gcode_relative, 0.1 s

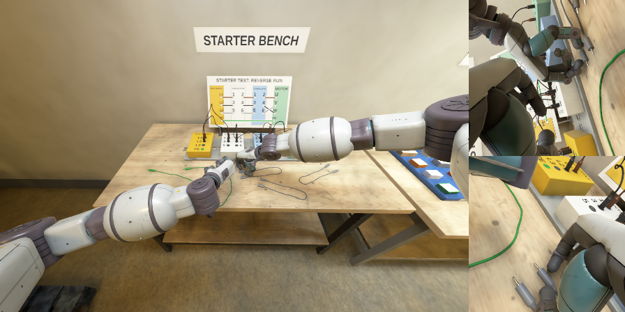R 722 -49 6, -4 5 -100, 78 62 0, 12, tips 24 35 134, 26 81 136, 8 54 93. L 661 82 124, 79 45 -42, -51 86 -5, 11, tips 24 -36 133, 26 -81 135, 9 -55 92. Base. Head 0 43. Camera 180 0 622, 73 0 -68, 0 -100 0

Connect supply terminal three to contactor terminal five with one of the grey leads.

T1 G91 G1 X0.0 Y-0.1 Z-1.8 A0.0 B0.0 C0.0 S11.8
T2 G91 G1 X0.0 Y0.0 Z0.0 A0.0 B0.0 C0.0 S11.2
